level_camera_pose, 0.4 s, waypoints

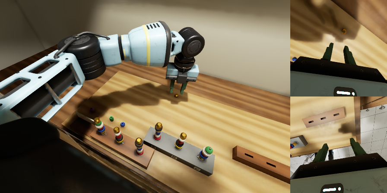R 401 307 13, -1 100 0, 89 0 -46, 70. L 136 379 385, 0 100 0, 99 0 -15, 34. Base. Camera 1268, 0 74 68, 100 0 0
R600577253499600500589500454070 L534595346500600500599500485034 B500500500

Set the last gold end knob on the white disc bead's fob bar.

L538600354500600500588500547034
